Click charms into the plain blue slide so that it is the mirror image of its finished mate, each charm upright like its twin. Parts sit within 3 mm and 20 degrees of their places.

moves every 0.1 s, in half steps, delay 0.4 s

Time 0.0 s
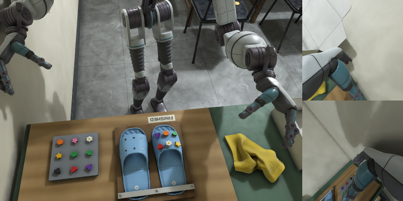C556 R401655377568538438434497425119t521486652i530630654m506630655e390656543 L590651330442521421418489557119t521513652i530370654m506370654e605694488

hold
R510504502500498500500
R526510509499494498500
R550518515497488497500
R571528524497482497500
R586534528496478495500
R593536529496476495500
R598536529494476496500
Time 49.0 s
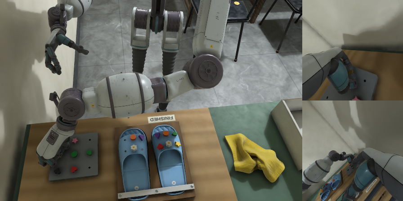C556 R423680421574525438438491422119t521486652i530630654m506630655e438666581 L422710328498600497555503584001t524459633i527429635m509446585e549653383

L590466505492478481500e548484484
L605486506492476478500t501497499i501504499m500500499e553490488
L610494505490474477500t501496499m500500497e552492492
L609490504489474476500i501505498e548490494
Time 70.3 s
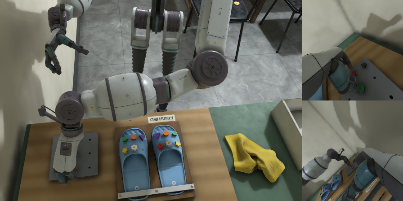C556 R423680421574525438438491422119t521486652i530630654m506630655e438666581 L438706316500600503506497600012t524465634i526419636m509446593e550645379

L504520495
L502514497
L501516498
hold
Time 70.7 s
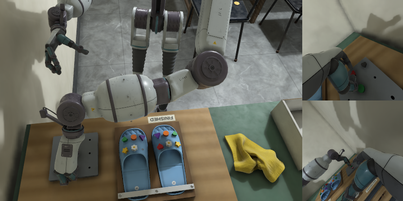C556 R423680421574525438438491422119t521486652i530630654m506630655e438666581 L439709316500600503506497600012t524465634i526419636m509446593e550646379

hold
hold
Lt500499500i500504500
Lt500497500i500505500
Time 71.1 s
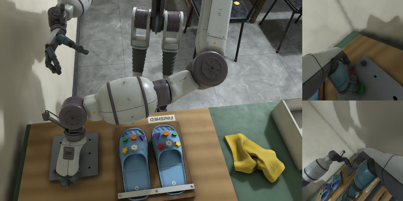C556 R423680421574525438438491422119t521486652i530630654m506630655e438666581 L439712315500600503507497600012t524465634i526419636m509446593e550646379

Li501505500
Lt500497500i501505500
Lt500497500i501505500
Lt500501499i500501499
Lt500499498i500502498m500500498
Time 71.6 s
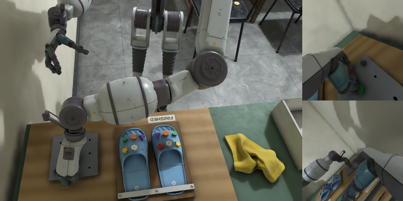C556 R423680421574525438438491422119t521486652i530630654m506630655e438666581 L439712315500600503507497600008t524463634i526423636m509446593e550646379

Lt500496497i500504497m500501496
hold
Lt501494498i501505498m500500496
L500494500i501505499m500500496
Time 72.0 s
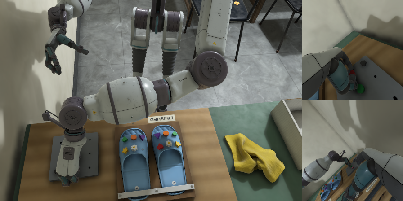C556 R423680421574525438438491422119t521486652i530630654m506630655e438666581 L439712315500600503507497600007t524463634i527426636m509446593e550646379

L500482500m500500496
L500462500m500500496
L502438501m500500496
L519428505498504503500e538474481
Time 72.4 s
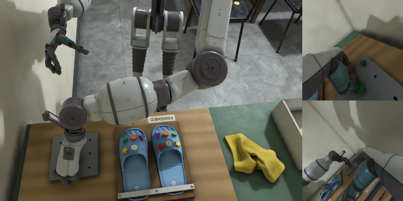C556 R423680421574525438438491422119t521486652i530630654m506630655e438666581 L439712315500600503507497600005t524462632i527427635m509447588e550646379

L553432514495514506500t501494498i501506497m500499497e588480482
L589452519493522509500e637494491
L613470525490530513500e665504507
L622488530490532515500i501506498m500499498e678508523
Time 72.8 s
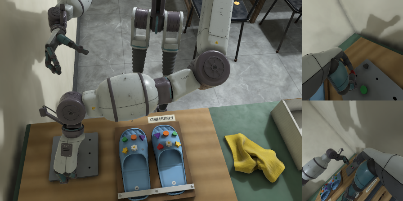C556 R423680421574525438438491422119t521486652i530630654m506630655e438666581 L439703315500600502507498600004t524461633i527427635m509447582e551644378

L623492531490534515500e680502537
L622496530490534515500e675496546
L622496530490534515500e670486555
L623496528490532515500e664476563
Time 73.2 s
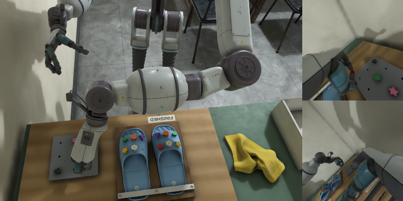C556 R423680421574525438438491422119t521486652i530630654m506630655e438666581 L456694319493600496523506597005t524462633i527427635m509445580e574642376

L625494529489532517500e655466571
L616498527490532515500
L602508522492530514500
L569520513494522511500
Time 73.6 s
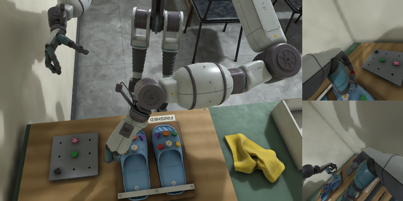C556 R422680421574525438438491422119t521486652i530630654m506630655e438666581 L480692325481598491543517589005t524462633i527427636m509445579e609641384

L529532502498512506500
L498530499
L492518497
hold
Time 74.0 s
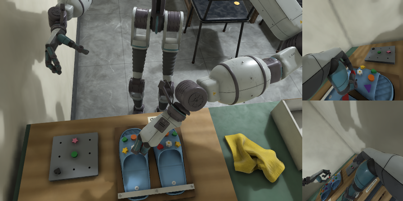C556 R423680421574525438438491422119t521486652i530630654m506630655e438666581 L501692329470595488558528576005t524462633i527427636m509445579e636634398

hold
hold
hold
hold
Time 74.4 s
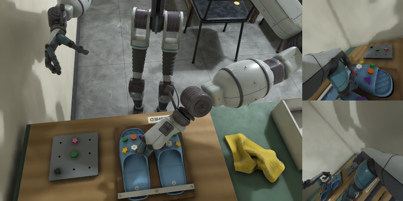C556 R422680420574525438438491422119t521486652i530630654m506630655e438666581 L502696329468594489560529574005t524462633i527427636m509445579e639635401

L497502500503496500500
L496504502506492499500
L495504503506490499500
L496502502504492498500
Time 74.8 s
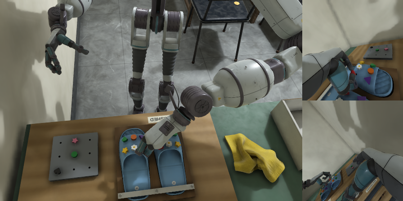C556 R423680421574525438438491422119t521486652i530630654m506630655e438666581 L502696329468594489560529574005t524462633i527427636m509445579e639635401

L497504500
L497504500
L497508500
L497508498
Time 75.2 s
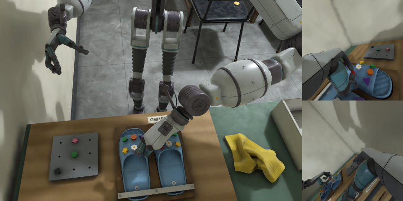C556 R423680421574525438438491422119t521486652i530630654m506630655e438666581 L501697330469594490556527578005t524462633i527427636m509445579e638636401

L495510496
L497510498
L497508498
L498504499
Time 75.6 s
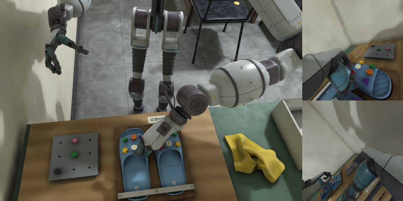C556 R423680421574525438438491422119t521486652i530630654m506630655e438666581 L501698330469595491556526579005t524462633i527427636m509445579e637638401

hold
hold
Lt500497499i500503498
Lt500500501i500501500
